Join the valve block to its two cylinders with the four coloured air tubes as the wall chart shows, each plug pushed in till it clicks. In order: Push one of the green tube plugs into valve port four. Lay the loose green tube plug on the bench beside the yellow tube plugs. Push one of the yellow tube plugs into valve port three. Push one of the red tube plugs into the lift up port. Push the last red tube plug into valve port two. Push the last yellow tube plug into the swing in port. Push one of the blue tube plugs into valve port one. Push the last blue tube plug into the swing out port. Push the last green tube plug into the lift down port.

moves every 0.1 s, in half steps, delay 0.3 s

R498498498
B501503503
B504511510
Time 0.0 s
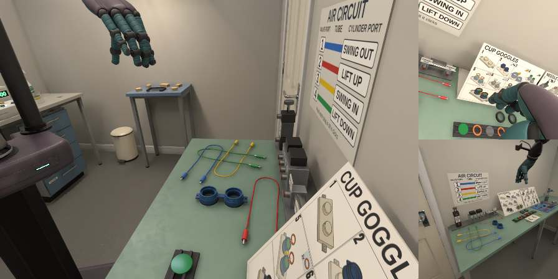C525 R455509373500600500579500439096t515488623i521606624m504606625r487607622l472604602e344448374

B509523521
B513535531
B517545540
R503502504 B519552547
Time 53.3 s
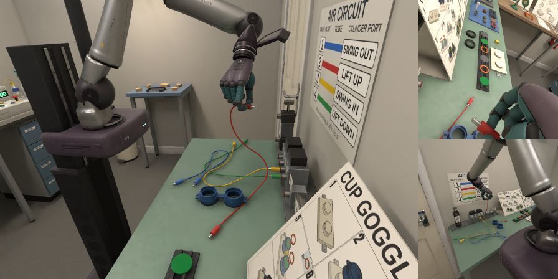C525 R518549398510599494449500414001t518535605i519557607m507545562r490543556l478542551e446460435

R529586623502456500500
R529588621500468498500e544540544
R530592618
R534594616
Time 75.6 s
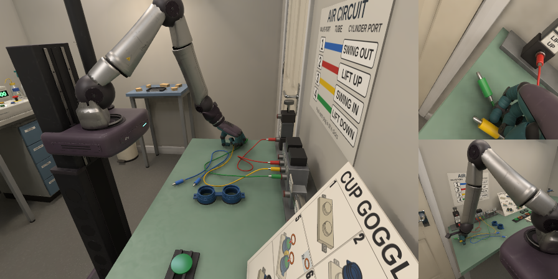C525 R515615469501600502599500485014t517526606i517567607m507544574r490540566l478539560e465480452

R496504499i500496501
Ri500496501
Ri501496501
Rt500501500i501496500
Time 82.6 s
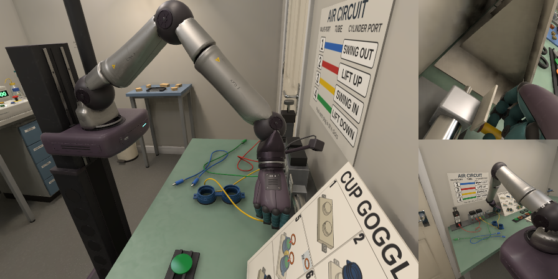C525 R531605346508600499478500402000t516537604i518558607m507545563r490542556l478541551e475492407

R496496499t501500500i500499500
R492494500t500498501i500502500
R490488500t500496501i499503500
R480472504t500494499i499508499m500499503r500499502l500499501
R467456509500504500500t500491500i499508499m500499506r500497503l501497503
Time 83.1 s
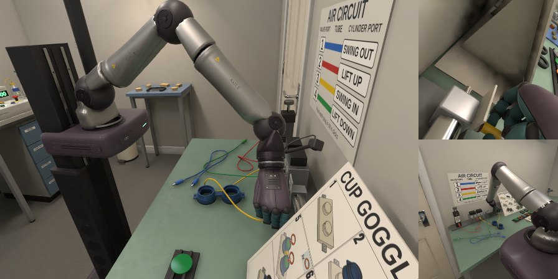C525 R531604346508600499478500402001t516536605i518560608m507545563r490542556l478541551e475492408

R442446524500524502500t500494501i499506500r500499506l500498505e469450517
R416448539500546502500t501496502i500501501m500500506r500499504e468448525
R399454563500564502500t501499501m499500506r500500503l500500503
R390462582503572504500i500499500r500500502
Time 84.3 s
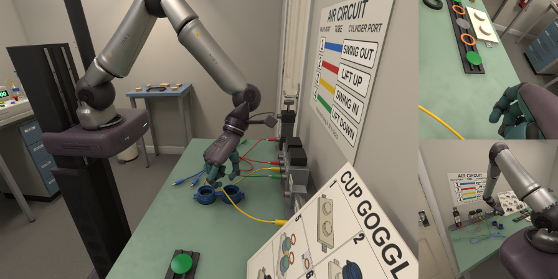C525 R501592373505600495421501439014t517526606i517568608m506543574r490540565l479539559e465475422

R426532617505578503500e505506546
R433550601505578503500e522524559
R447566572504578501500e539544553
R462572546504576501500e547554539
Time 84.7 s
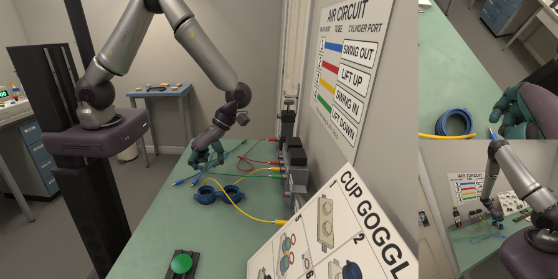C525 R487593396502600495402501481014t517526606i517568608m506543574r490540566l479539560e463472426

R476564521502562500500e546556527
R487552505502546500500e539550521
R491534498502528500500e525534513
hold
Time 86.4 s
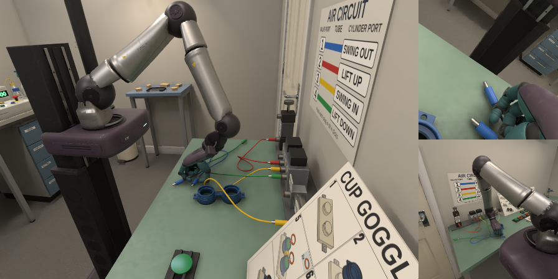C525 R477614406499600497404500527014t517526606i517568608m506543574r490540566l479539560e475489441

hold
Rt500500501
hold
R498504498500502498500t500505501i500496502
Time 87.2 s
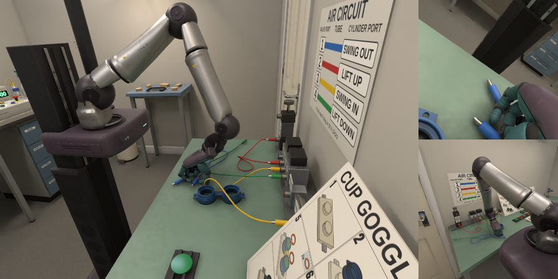C525 R477615406500600497404500526011t517528606i517566607m506543574r490540566l479539560e476490441

Rt501501500i500496501
R500504498500516498500t501502500i500496500
Rt501503500i500496501
Rt500503500i500496501
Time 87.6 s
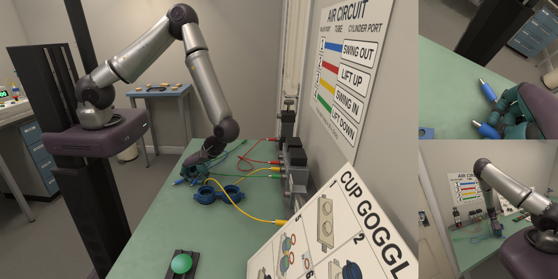C525 R477615406499600497411500546005t517532606i519561607m506543574r490540566l479539560e477491438

Rt500501499i500498499
Rt501507496i501493496m500500498r500500497l500501498
Rt502513492i503488492m500500497l501500497
Rt502514492i502487493m500500497r500500497l501501497
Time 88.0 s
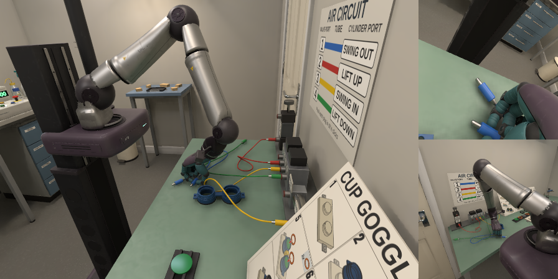C525 R477615406499600497413500550002t517534607i518558608m506543574r490540566l479539560e477491439

Rt502515493i502487494m500500497r500500497l501501497
R498498498m500500497r500500497
R498482498502498500500m500500497r500500497l500500498
R502462500500492500500t504514493m500500497r500500497l500500498
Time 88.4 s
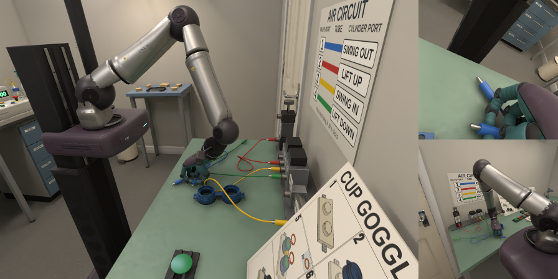C525 R477615406499600497413500550000t517535604i523556606m506543571r490540563l479539557e477492439

R518440498500472502500
R536426499498450502500i503487492m500500497r500501497l500501498
R555424499499432504500
R569426500497424505500m500500497l500501498
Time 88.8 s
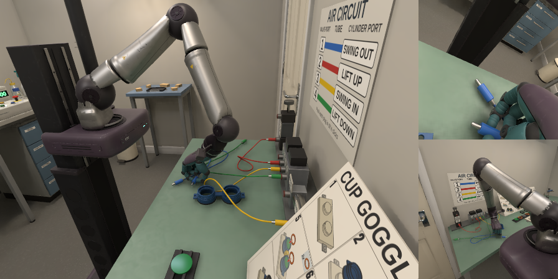C525 R477612406499600497412500548000t517535606i519557607m506543567r490540559l479540554e476490439

R580434500497422505500
R586442503497422505500m500501498r499501499
R591452508495422505500
R595462513495422503500
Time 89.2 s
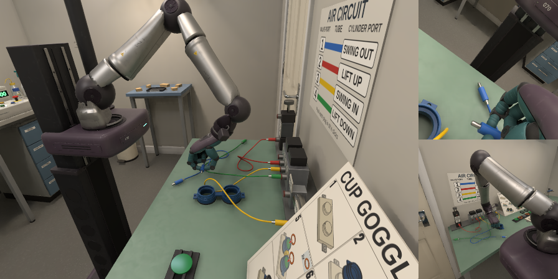C525 R486601406498600496401499515000t517535605i519557607m506544564r490541557l478541552e471485445

R598474519495422503500m500501500r500502499
R599484525495422503500
R596492531494420501500
R594500540494420501500
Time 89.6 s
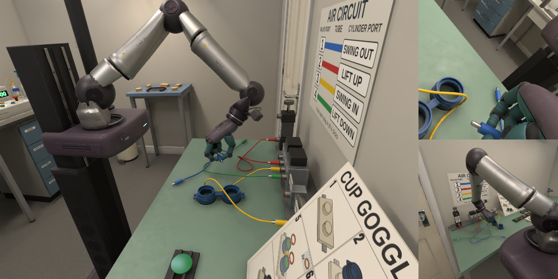C525 R500593407498600494404496473000t517535605i519557607m506544563r490542556l478542551e469485452

R587512548494420499500
R581522555494422499500
R575534558496422499500
R569542557496422499500
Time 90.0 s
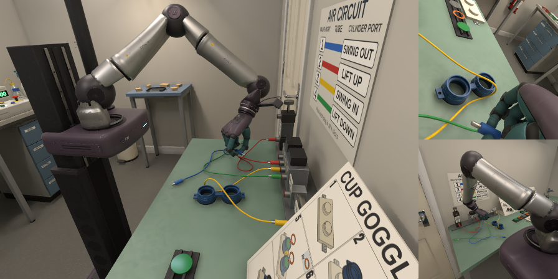C525 R516592412500600490424494435001t517535605i519557607m506545563r490543556l478542551e469488458

R560548543496430499500
R552550526496440499500
R543540510498460498500
R535528499
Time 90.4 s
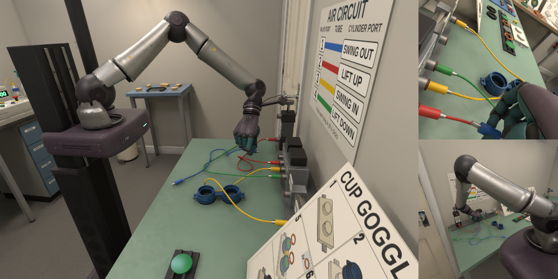C525 R528597420504599489457492410001t517535605i519557607m506545563r490543556l478542551e468492465

R522514496
hold
hold
R500498498
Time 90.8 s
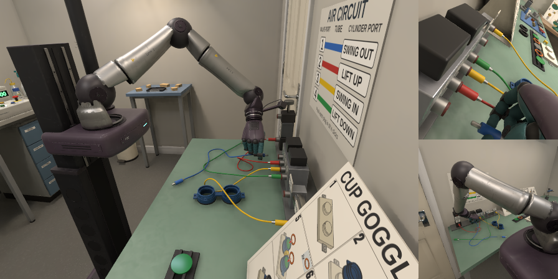C525 R536604422507599488478490403001t517535605i519557607m506545563r490543556l478542551e469497469

R500498498500500498500
hold
R498498498
R500498498
R509498496500500498500
R521498494499502496500
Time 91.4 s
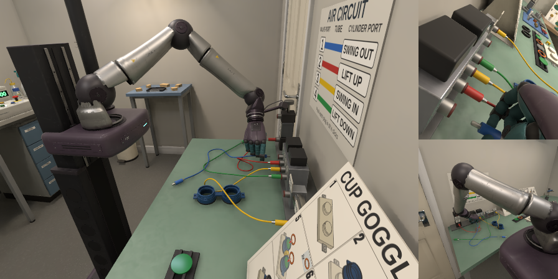C525 R537604422508599488478490403001t517535605i519557607m506545563r490543556l478542551e470498469

R529498492
R531500492499502496500
R525500493
R519498494
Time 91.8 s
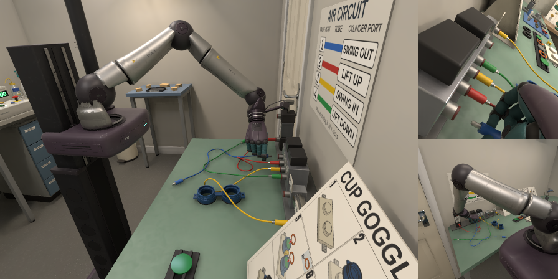C525 R539604422509599488478490403001t517535605i519557607m506545563r490543556l478542551e471499468

R515498495
R513498495
R514498497
R514498499
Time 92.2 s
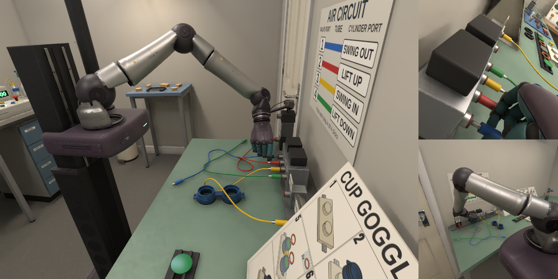C525 R543604421510599487477490403001t517535605i519557607m506545563r490543556l478542551e473502467

R518498498
R518498500
R520498498
R520496498
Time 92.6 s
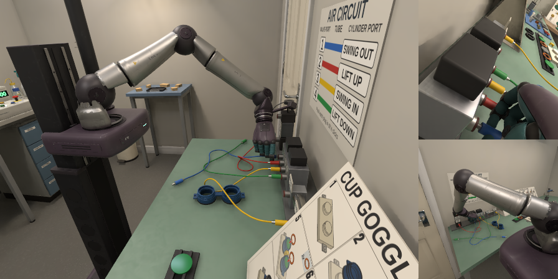C525 R545604420510599487477490403001t517535605i519557607m506545563r490543556l478542551e474503466

R518496498
hold
hold
hold
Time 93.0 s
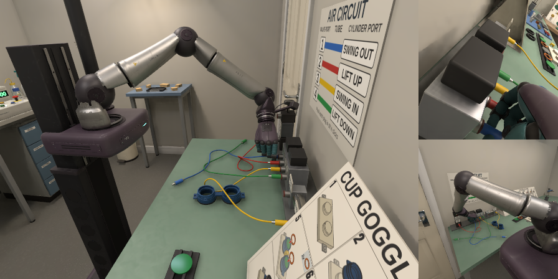C525 R546604420509599487476490403000t516536605i519557607m506545563r490543556l478542551e475505466

R502496500t503510495i502489494
R494496499t501503498i501496498
R492492500t500499500i500501500
R490486500t500497501i500503500
R482468500t500495500i500504499
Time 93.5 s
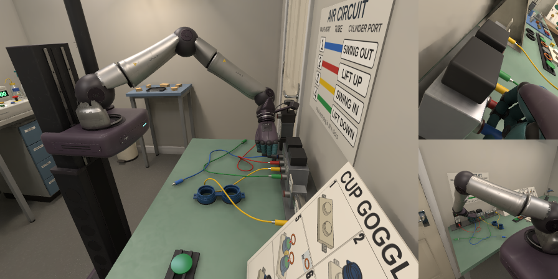C525 R546604420510599487476490403001t516536605i518557607m506545563r490543556l478542551e475505465

R472448502500506500500t500492501i499509500m500499505r500498504l500500503
R454424503502526502500t501493501m500498507l500499503
R440404504502548502500i499505501m500498507r500498507l501497504
R423390501504566501500t501499500m500500506r500500504l501498505
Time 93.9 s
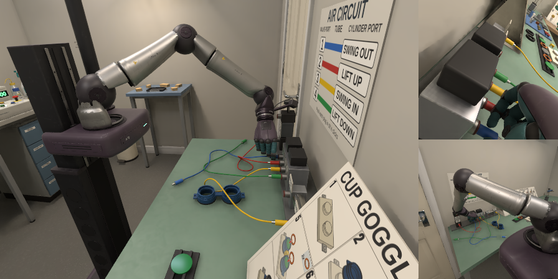C525 R545602420510599487477490403007t516532606i518561607m506545563r490543556l478542551e474502466

R410386500504576501500m500500505r500500504l500500503e471434475
R393394497507578503500r500500502l500500503
R380408490507580503500r500500502
R366432482507580503500r500500502
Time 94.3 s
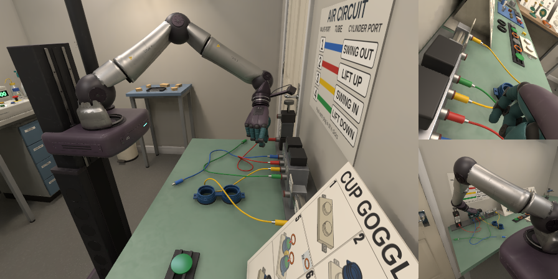C525 R536588421507599487454491412015t517526607i517568608m506543572r490541563l479539557e469494466

R356454474506580501500l500500501
R351474469506580501500r500499501
R346488466506580501500
R345498462506582499500
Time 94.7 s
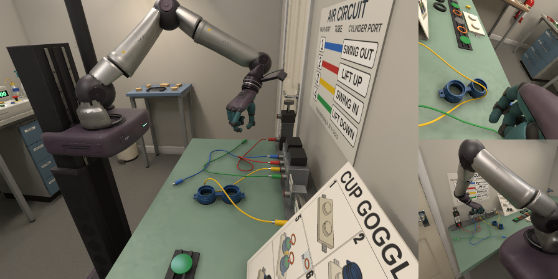C525 R518574420501599488422494438014t517526607i517568608m506543574r490541565l479539559e463482462

R345506462504582499500
R352524463504582499500
R361548467504580499500
R382580473504580497500
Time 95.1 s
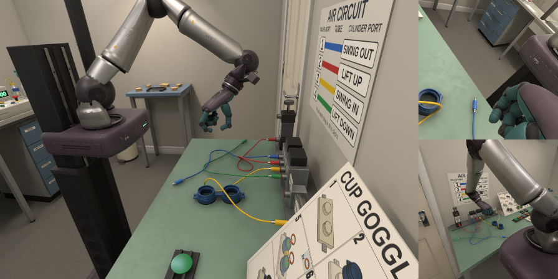C525 R494572415498600492403496476014t517526607i517568608m506543574r490540566l478539559e456473457

R406606480504580497500
R432620485503580495500
R451624490503578495500
R463614491503578495500
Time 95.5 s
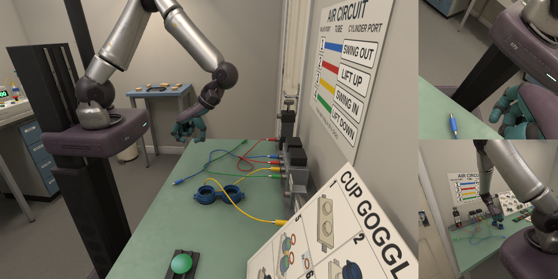C525 R474580410496600495402497519014t517526607i517568608m506543574r490540566l478539559e454469452

R472598491501576496500
R480574492501564496500
R486554493501546496500
R491532496501526496500
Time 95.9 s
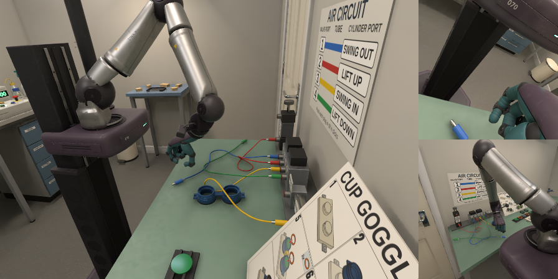C525 R466599409497600498419499558014t517526607i517568608m506543574r490540566l478539559e466478445

R493516497500514498500
hold
hold
hold
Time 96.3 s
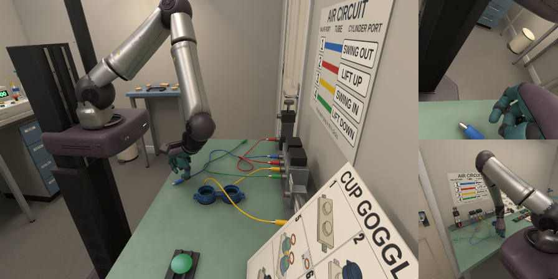C525 R464608408498600499435500576014t517526607i517568608m506543574r490540566l478539559e472484438

R495510495500498500500
R493522493
R493532493
R494536493
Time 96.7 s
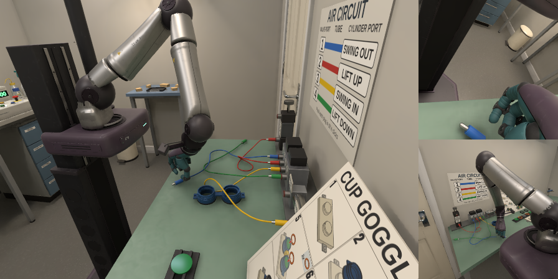C525 R464608408498600498437500577014t517526607i517568608m506543574r490540566l478539559e473484437

R495530497
R495524497
R498514498
R498508498
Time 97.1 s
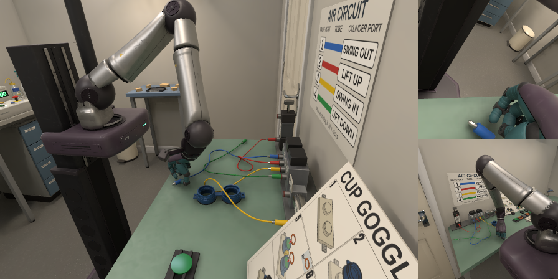C525 R463613407498600498436500577014t517526607i517568608m506543574r490540566l478539559e475488436

hold
hold
Rt500505500i500496501
hold
hold
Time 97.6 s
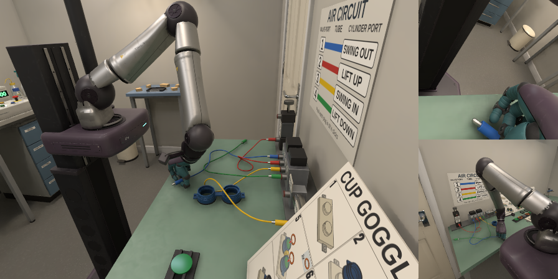C525 R463615407498600498436500577014t517526606i517568607m506543574r490540566l478539559e476490435

Ri500496501
hold
Rt500501501i500496501
Rt500502501i500496501
R498506498500498498500t500503501
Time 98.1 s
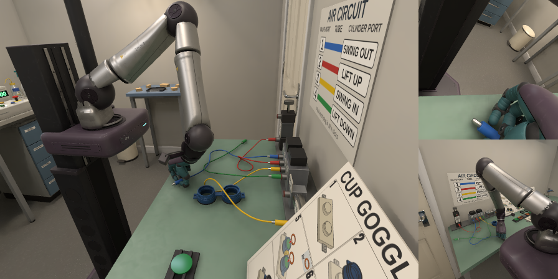C525 R463615407498600498436500577007t517531606i518563607m506543574r490540566l478539559e476490435

R498506498i500496501
Rt500503500i500496501
Rt501498500i500501501
Rt501504497i501496498m500500499r500500499l501500499
R499506496500500500500t502510494i502491495m500500497r500500497l501500497
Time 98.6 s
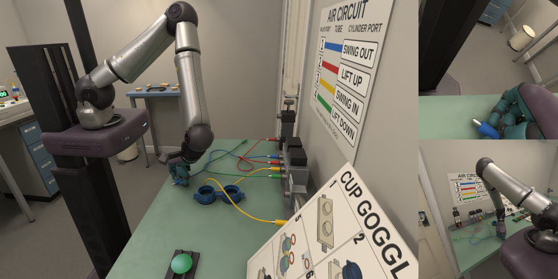C525 R463615407498600498436500577003t517533606i518560607m506543574r490540566l478539559e476490435

Rt502515492i503487493
R497500496t502513494i502488495m500500497r500500497
R500482498500496500500t501513494i502488495m500500497r500500497l501501498
R504460497500488498500m500500497l501501498
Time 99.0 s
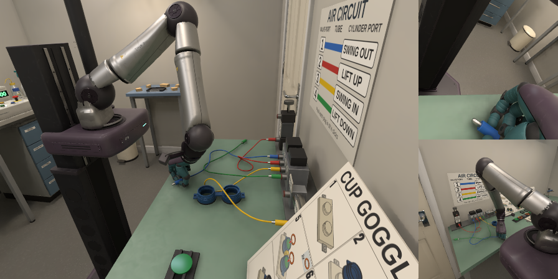C525 R463615407498600498436500577001t518535605i519558605m506543573r490540565l479539558e476490435

R522438496500468500500t502514493i502487493m500500497r500500497l500501498
R542424494500446500500i502486493m500500497r500500497l500500498
R562422492500430500500
R575426487500422500500m500500497r500501497l500501498
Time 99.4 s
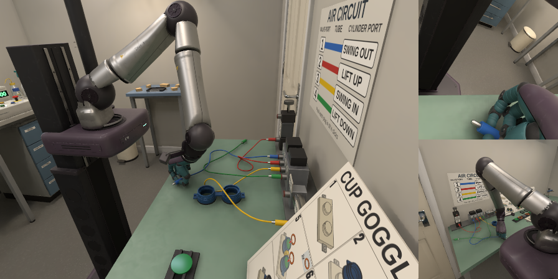C525 R464613407498600498434500575000t517536605i520557606m506543569r490540561l479540555e476488436

R582432483498418500500
R586438481498416500500
R589444474498416500500m500501498r499501499l500501499
R589450466500418500500
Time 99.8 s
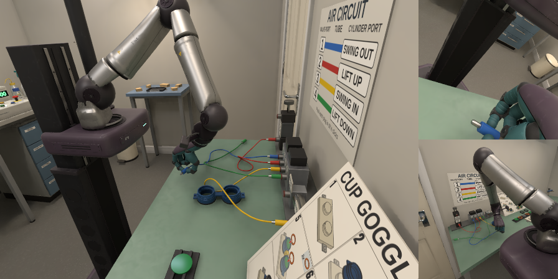C525 R472602406499600498414500551000t517536605i518557607m506543566r490540558l479540553e470482443

R589460457500418500500
R588468450500418500500m500501499r500502499
R587476444498416498500
R585484438498416498500
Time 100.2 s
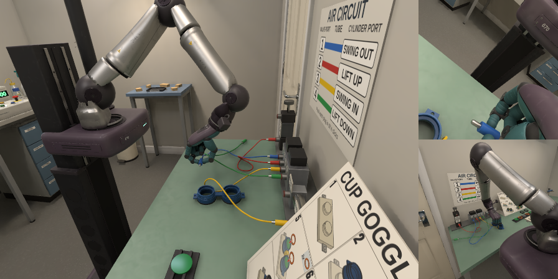C525 R485593402500600498400500508000t517536605i518557607m506544563r490541557l478542551e467480448

R585492434498416498500
R584502432498416498500
R579516429498416498500
R574532430500416498500
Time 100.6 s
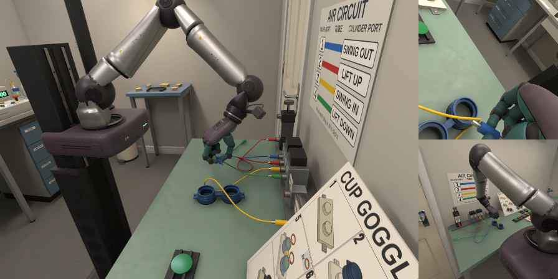C525 R499588394501600498407500464000t517536605i518557607m506545562r490543556l478542551e468482448

R564550434500418500500
R559562439500418498500
R552568453500424498500
R548564466500434498500
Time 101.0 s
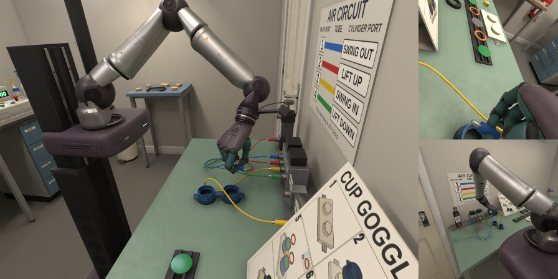C525 R512590383502600498432500426000t517536605i518557607m506545562r490543556l478542551e471484447

R541550479500456498500
R534532487
R523518491
hold
